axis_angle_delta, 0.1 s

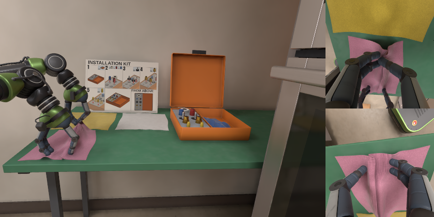R 557 44 17, -1 1 -100, -81 58 1, 51, tips 0 -38 146, 12 29 146, -12 29 147. L 662 185 57, -1 1 -100, 81 -58 -2, 0, tips 0 5 140, 12 -7 145, -12 -4 145. Base. Camera 441 -604 343, 63 72 -27, 76 -65 5

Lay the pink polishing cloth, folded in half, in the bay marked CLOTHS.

right position: 0.0 0.0 -0.2; rotation: 0.65 0.70 0.28 0.2; gripper: 4.7; thumb: 0.0 -0.1 0.0; index: 0.0 -0.5 0.0; middle: 0.0 -0.6 0.0
left position: 0.0 0.0 0.0; thumb: 0.0 -1.8 -1.0; index: 0.0 2.0 -1.0; middle: 0.0 1.9 -1.0
base: 0.0 0.0 0.0
